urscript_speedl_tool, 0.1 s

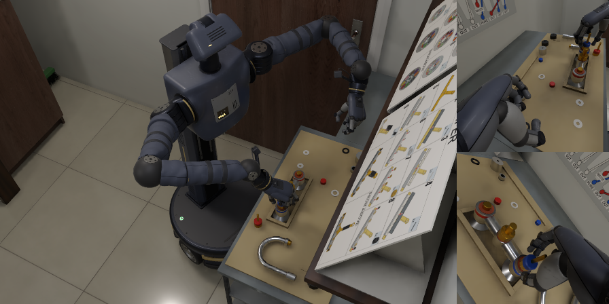R 85 1456 958, 0 100 0, 100 0 -5, 37, tips 15 21 125, 23 72 126, 7 73 126, -10 40 66, -21 39 60. L 317 1415 1245, -48 87 -13, -26 0 96, 25, tips 16 -19 106, 16 -75 108, 6 -43 74, -10 -40 66, -21 -39 59. Base. Camera 1556, -5 77 63, 100 7 0

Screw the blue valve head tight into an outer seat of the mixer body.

speedl(in_tool([-0.005, 0.001, -0.001, 0.07, 0.00, -1.33]), a=5) # right
rq_move(158) # right
set_thumb([0.000, 0.000, 0.000]) # right
set_index([0.000, 0.000, 0.000]) # right
set_middle([0.000, 0.000, 0.000]) # right
set_ring([0.000, 0.000, 0.000]) # right
set_little([0.000, 0.000, 0.000]) # right
speedl(in_tool([0.000, 0.000, 0.000, 0.00, 0.00, 0.00]), a=5) # left
rq_move(188) # left
set_thumb([0.000, 0.000, 0.000]) # left
set_index([0.000, 0.000, 0.000]) # left
set_middle([0.000, 0.000, 0.000]) # left
set_ring([0.000, 0.000, 0.000]) # left
set_little([0.000, 0.000, 0.000]) # left
set_base([0.000, 0.000, 0.00])
